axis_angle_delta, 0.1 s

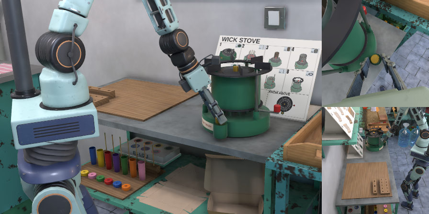R 495 -7 950, 48 -5 -88, -9 -100 0, 43. Base. Camera -42 -1182 1408, 27 91 -31, 95 -30 -5

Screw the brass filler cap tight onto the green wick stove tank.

position: 0.1 0.1 0.0; rotation: 0.00 0.00 1.00 3.5
base: 0.0 0.0 0.0
